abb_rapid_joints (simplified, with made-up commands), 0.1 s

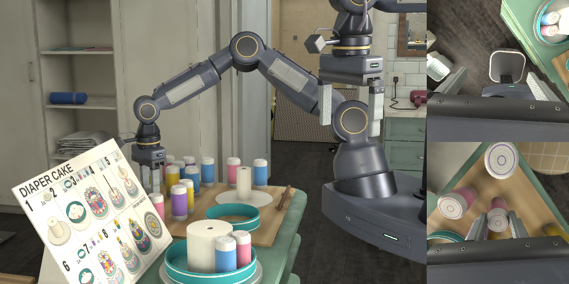R joints 33 44 7 66 -25 63 -26, 522 -492 97, 0 0 -100, 13 -99 0, 40. L joints -23 13 -1 85 -18 90 24, 416 161 375, 0 0 -100, 0 -100 0, 110. Torso joints 576. Base. Camera 1102 884 576, -48 -85 -23, -87 50 -2
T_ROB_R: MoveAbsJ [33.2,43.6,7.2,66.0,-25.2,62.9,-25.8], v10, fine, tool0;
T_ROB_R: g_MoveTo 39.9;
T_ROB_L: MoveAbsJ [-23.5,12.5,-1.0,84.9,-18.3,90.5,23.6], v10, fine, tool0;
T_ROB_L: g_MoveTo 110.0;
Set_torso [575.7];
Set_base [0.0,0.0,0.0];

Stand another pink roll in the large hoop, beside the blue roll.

T_ROB_R: MoveAbsJ [32.7,42.3,7.3,65.4,-24.9,64.8,-26.0], v60, fine, tool0;
T_ROB_R: g_MoveTo 32.2;
Set_base [0.2,0.2,0.0];
